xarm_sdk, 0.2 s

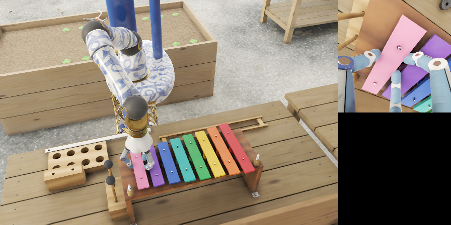R 614 -72 191, 4 -4 -100, 0 100 -4, 39, tips 0 -35 147, 19 14 144, -19 15 144. Base. Camera 1298 -125 1040, -72 17 -67, 26 97 -3
arm.set_servo_cartesian([614.3, -71.5, 190.9, -178.0, 2.4, 179.9])
arm.set_gripper_position(235)
arm.move_thumb(0.0, -34.7, 146.6)
arm.move_index(19.3, 14.3, 144.4)
arm.move_middle(-19.3, 14.5, 144.1)
base.move(0.0, 0.0, 0.0)

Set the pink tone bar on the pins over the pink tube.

arm.set_servo_cartesian([614.3, -71.0, 190.8, -177.9, 2.4, 179.9])
arm.set_gripper_position(149)
arm.move_thumb(0.0, -22.8, 143.5)
arm.move_index(15.0, 8.3, 142.4)
arm.move_middle(-16.4, 9.0, 142.0)
base.move(0.2, 0.1, 0.0)
